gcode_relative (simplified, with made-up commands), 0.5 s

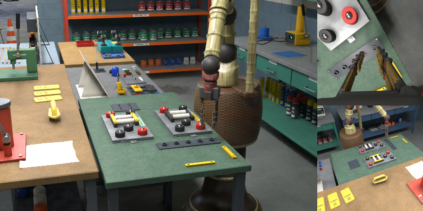R 329 458 89, 0 -2 -100, -82 57 -1, 38. Base. Camera 1176 2330 832, -29 -91 -31, -95 31 0

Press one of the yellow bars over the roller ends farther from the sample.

G91 G1 X-10.3 Y102.8 Z-1.0 A0.0 B0.2 C20.3 S37.7
